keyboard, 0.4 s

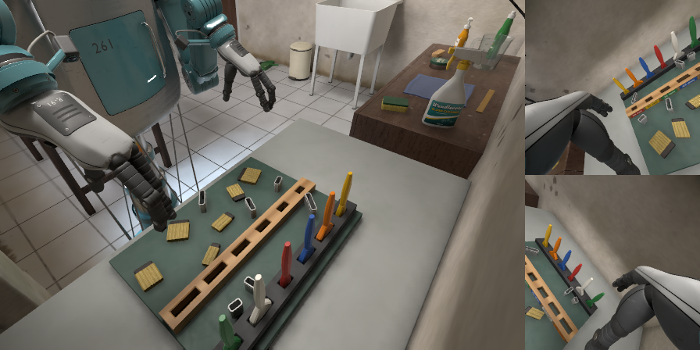R -171 244 233, 0 100 0, 89 0 -46, 96, tips 15 -12 123, 21 106 124, 4 106 125. L -48 316 627, 0 100 0, -89 0 46, 96, tips 15 12 123, 21 -106 124, 4 -106 125. Base. Camera 562, -2 67 75, 100 3 0

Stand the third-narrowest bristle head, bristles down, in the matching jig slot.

B 13 51 0.1
